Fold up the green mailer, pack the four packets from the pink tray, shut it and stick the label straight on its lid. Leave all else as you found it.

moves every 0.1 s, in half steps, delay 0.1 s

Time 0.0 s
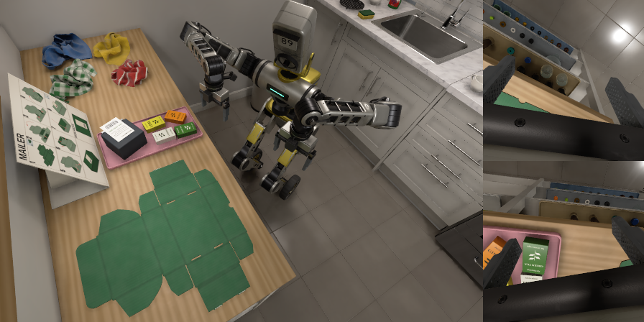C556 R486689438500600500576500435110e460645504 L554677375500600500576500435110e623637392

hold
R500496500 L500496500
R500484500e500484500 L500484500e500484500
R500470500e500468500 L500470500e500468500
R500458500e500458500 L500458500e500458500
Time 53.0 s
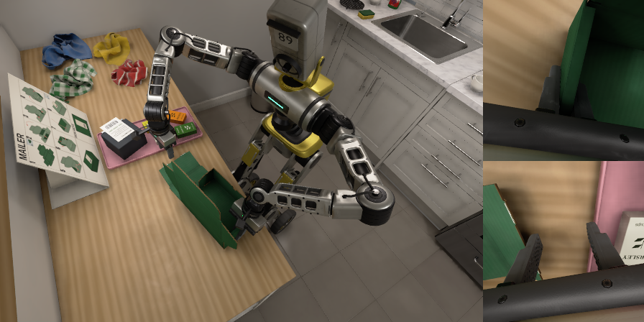C556 R440710399500600500431500572054e446633468 L510715318469590469430500571009e592642316

R535504459470502470500
R545490453461502463500
R552488446463500465500
R545496453474500476500
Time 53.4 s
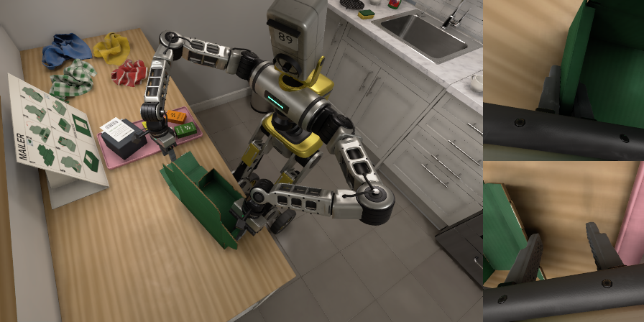C556 R444711394514598485432521571053e444640472 L510715318469590469430500571010e592642316

R533498463479502486500
R533484465471506486500
R539470461460508481500
R547466452456510479500
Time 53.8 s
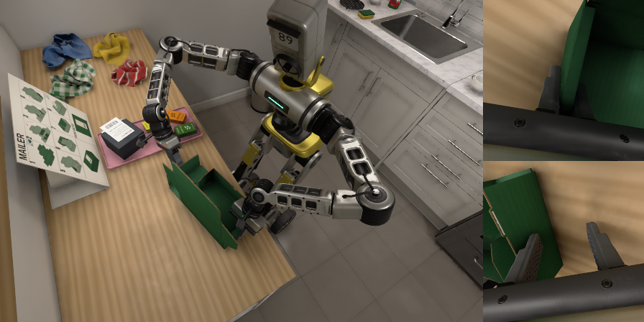C556 R455709384531587461440550563054e443645475 L510715318469590469430500571009e592642316

R554472442461514485500
R556480440478514502500e502476472
R554488444500512520500e509428431
R552496448525508538500
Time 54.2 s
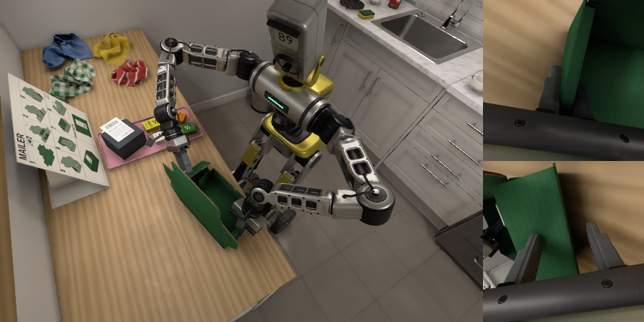C556 R465702372533570437450569552054e443647477 L510715318469590469430500571009e592642316

R545500453542506555500
R535506459549506561500
R524510468546504557500
R505522490534502546500
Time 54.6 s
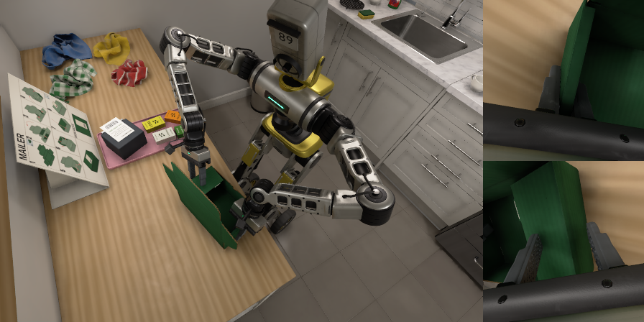C556 R476701362501590457434533568055e454623448 L510715318469590469430500571009e592642316

R488532505517502533500
R472532502502502524500
R465530493496500520500
R465532491495500518500e503516482
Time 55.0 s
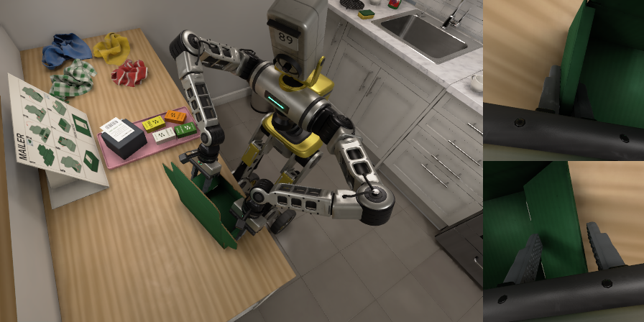C556 R475707361476592470430505572055e465618434 L510715318469590469430500571009e592642316

R471528488495502514500e493526486
R481516491
R492508499
hold
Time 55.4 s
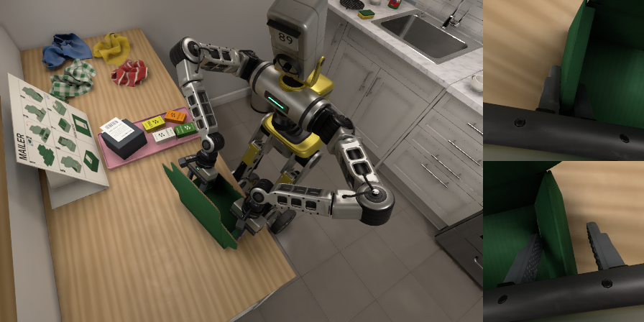C556 R470712359467588467430500572055e465622431 L510715318469590469430500571009e592642316

hold
R498502504500502500460
R500502506500502500460
R497502508502502502471
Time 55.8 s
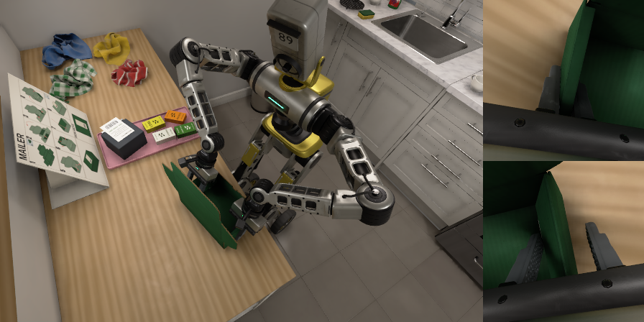C556 R470712359467588467431501572038e465622431 L509715319468590470430500572009e592642316

hold
R502502500
R502508500
R504518500502500500497e490520497
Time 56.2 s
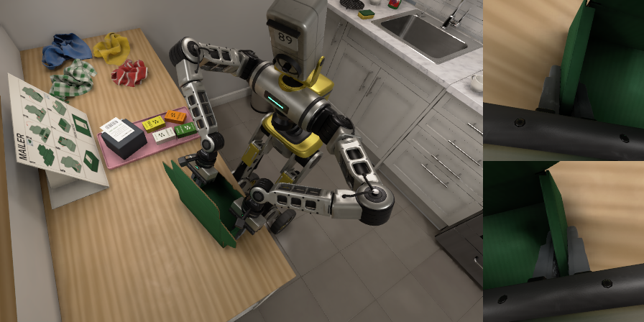C556 R469712360466588467431500573011e465621431 L509715319468590470430499572009e592642316

R504530500e482536495
R504540500
R504550500
R504550500
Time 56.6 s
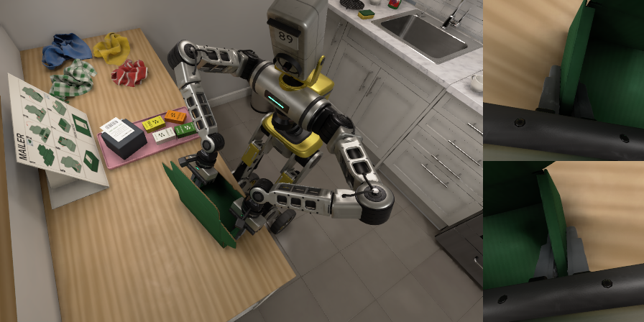C556 R469713360465588467432500573009e462625432 L509715319469590470430500572009e592642316

R504548500
hold
hold
R502542498
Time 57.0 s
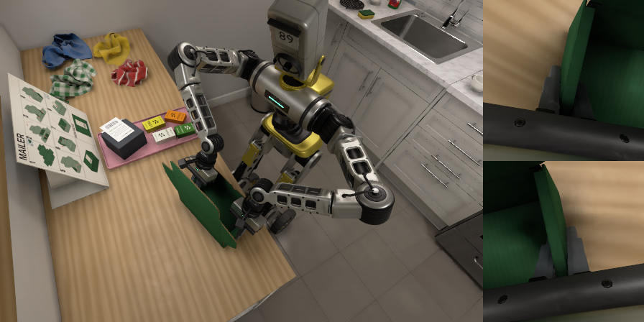C556 R469714360467589469431500573009e462626431 L509715319469590470430500571009e592642316

R502538498
R502522498
R502508498
R502504498
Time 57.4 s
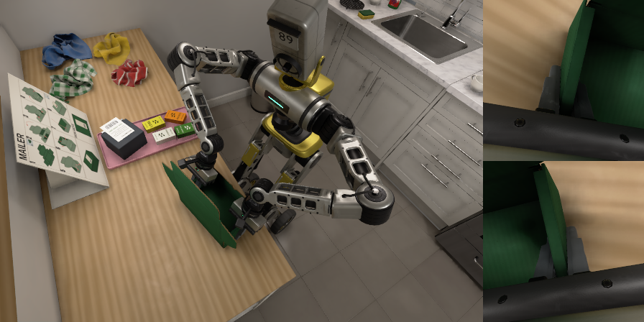C556 R469714360467589469431500573009e462626431 L509715319469590470430500571009e592642316

hold
hold
R500496498496498502540 L500504496498498502500
R498486500496498502540 L500500498500500500500
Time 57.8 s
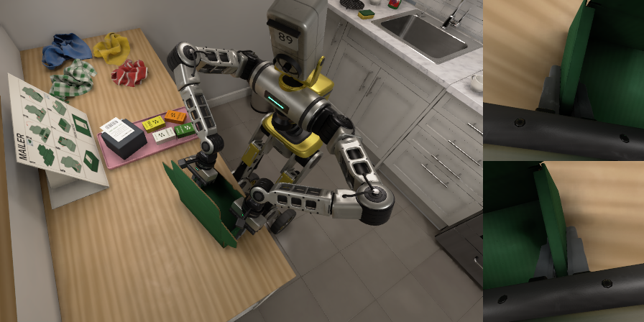C556 R469714360467589469431500573009e462626432 L509715319468590469430500571009e592642316

R500468498496500502540 L498498498500500500500
R502448498498502502519
R498418506
R488400521502502498500e500448552 L498498502
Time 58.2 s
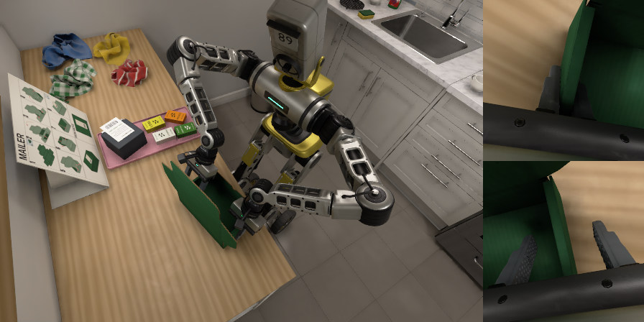C556 R469705360466588468432500573068e462622434 L509715319469590470430500571009e592642316

R466428559504506494500e484460577 L489498509
R447470592505510492500e467482597 L475500516
R436496609507512491500e462500607 L458500523500502500500
R436506613507512489500e466510609 L446500530
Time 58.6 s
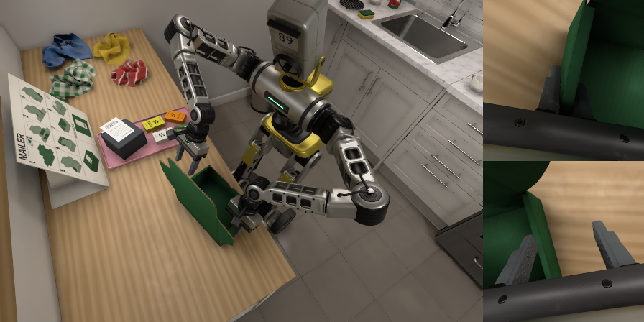C556 R461692375468591472435501576068e459614450 L506714321469590470430500571009e589641316

R436508613507512489500e465532615 L442500534500504500500
R436508611509512489500e467550617 L442500534
R436510613509512491500e475564616 L446500530500502502500
R436510611509512491500e484572613 L452500528500502502500
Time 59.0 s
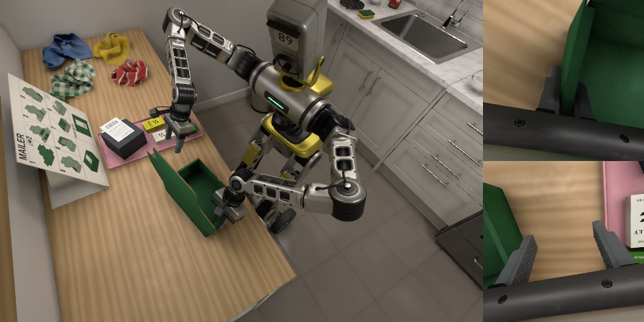C556 R447694399474594480443501582068e451621476 L493714328468590471432500573009e575640318

R438516609507512491500e498570604 L463500521
R443526601507512491500 L475500514500502500500
R461532567506508494500 L488500507
R480534534504504498500e502532526
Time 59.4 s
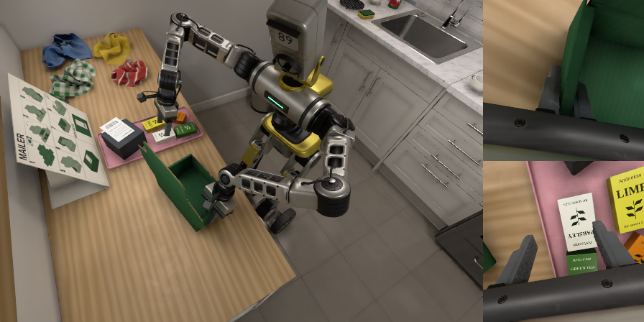C556 R434698422478597487450501586068e450635499 L486714332468590471433500574009e566640320

R493522513e498520506 L500502498
Re498510500
R500500498
L500500500
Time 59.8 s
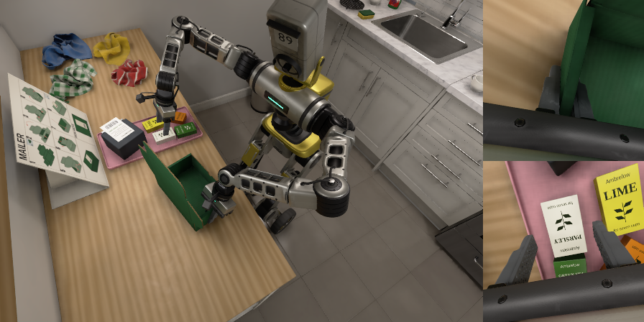C556 R433701425479597488450500587068e450640503 L486714332468590471433500574009e566641320

hold
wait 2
L502498500
hold
L500498500
